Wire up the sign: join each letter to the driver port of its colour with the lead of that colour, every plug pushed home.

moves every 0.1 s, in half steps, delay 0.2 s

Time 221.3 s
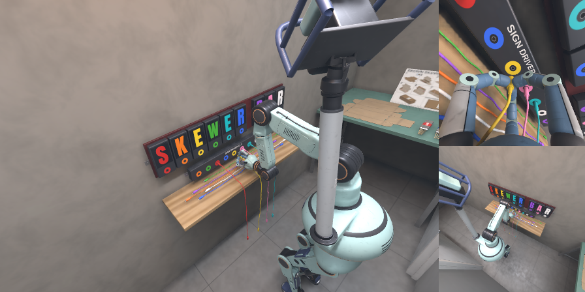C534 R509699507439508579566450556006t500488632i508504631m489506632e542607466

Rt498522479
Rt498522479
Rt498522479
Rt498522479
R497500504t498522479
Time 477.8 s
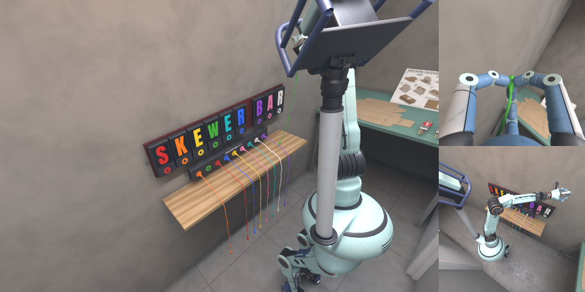C534 R616548582531492595595513470006t500488632i509505632m490505631e596548435

R497470504
R499480504504500499500
R500488502
hold
hold
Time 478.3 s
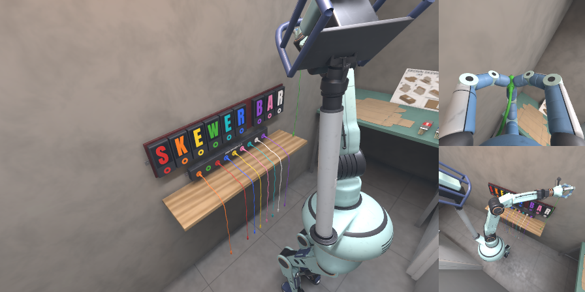C534 R616539583530487594595512471006t500488632i509505632m490505631e596549437

hold
hold
hold
hold
R500500490500504500500
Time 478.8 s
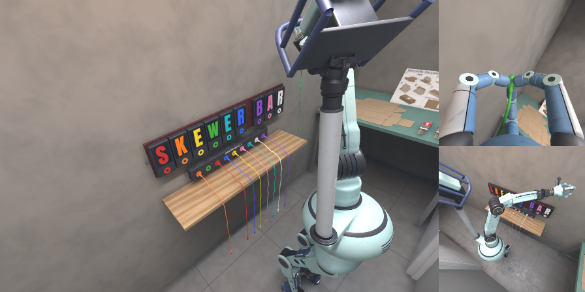C534 R616538583530486594595512471006t500488632i509505632m490505631e596549437

R498498473500508500500
R498498453500512500500
R499498435500516500500
R496498426500520502500t500514489i482489483m518487482
R497498422497522504500t500516487i480487480m520486479
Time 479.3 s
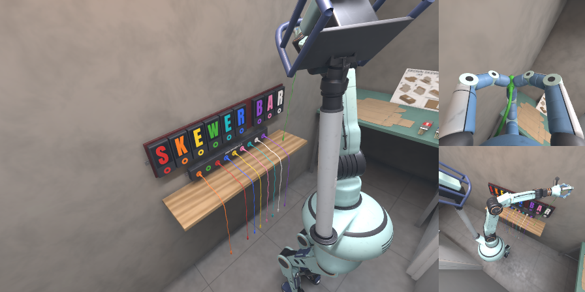C534 R616538578535486592593512466006t500488632i509505632m490505631e595547432

R497498422495522503500t500518486i478486477m522485476
R497498422495522505500t500519484i477486475m523485474
R499498423495522507500
R499498423493522507500
R497496422491520507500
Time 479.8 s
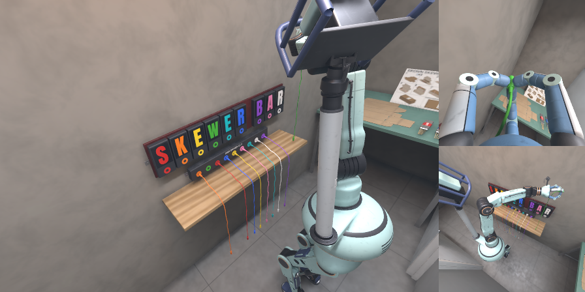C534 R616537556553488584585514449006t500488632i509505632m490505631e595543417

R497496422488520508500
R497496422486520512500
R496496424486518512500
R496496424486516514500
R494500424484514513500
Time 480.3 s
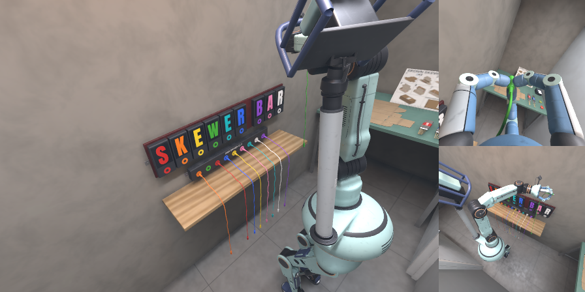C534 R615537537567498575574514434006t500488632i509505632m490505631e597542405

R481512430486506514500
R464528437488496512500
R447544442490488509500
R436558447493482505500
R429564450495476505500
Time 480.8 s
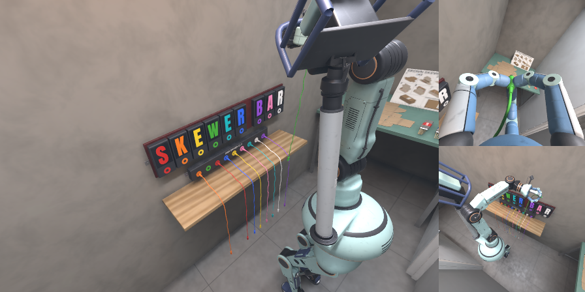C534 R611540515572517568567513426006t500488632i509505632m490505631e604542394

R427566451495474505500
R429566452495472505500
R429566452495472505500
R427566451495470503500
R427566451496470501500
